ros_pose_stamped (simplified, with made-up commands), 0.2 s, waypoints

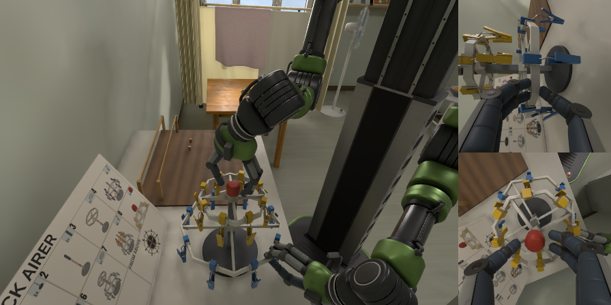R 575 -58 261, 0 0 -100, -47 88 0, 44, tips 0 -31 145, 12 30 146, -12 30 146. L 557 76 112, 13 -96 -26, -3 26 -97, 10, tips 0 14 145, 12 -13 146, -12 -13 146. Base. Camera 869 262 662, -53 -61 -58, -77 64 3
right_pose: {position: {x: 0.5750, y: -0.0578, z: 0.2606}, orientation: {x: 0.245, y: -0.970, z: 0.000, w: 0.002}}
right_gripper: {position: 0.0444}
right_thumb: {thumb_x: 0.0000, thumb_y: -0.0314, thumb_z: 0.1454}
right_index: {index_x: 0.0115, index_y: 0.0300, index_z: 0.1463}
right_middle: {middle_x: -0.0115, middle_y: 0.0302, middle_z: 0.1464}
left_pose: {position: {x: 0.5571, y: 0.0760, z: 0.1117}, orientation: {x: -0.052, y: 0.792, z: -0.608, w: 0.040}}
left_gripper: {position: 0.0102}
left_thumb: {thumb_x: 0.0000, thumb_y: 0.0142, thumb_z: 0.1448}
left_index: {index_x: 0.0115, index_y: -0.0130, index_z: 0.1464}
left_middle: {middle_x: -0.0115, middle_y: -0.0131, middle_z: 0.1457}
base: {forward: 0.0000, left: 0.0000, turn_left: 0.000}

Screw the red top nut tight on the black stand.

right_pose: {position: {x: 0.5754, y: -0.0576, z: 0.2562}, orientation: {x: 0.245, y: -0.970, z: 0.001, w: 0.000}}
right_gripper: {position: 0.0445}
right_thumb: {thumb_x: 0.0000, thumb_y: -0.0316, thumb_z: 0.1453}
right_index: {index_x: 0.0115, index_y: 0.0301, index_z: 0.1462}
right_middle: {middle_x: -0.0115, middle_y: 0.0308, middle_z: 0.1463}
left_pose: {position: {x: 0.5571, y: 0.0762, z: 0.1120}, orientation: {x: -0.052, y: 0.792, z: -0.607, w: 0.041}}
left_gripper: {position: 0.0000}
left_thumb: {thumb_x: 0.0000, thumb_y: 0.0022, thumb_z: 0.1401}
left_index: {index_x: 0.0115, index_y: -0.0032, index_z: 0.1427}
left_middle: {middle_x: -0.0115, middle_y: -0.0057, middle_z: 0.1428}
base: {forward: 0.0003, left: 0.0003, turn_left: 0.000}
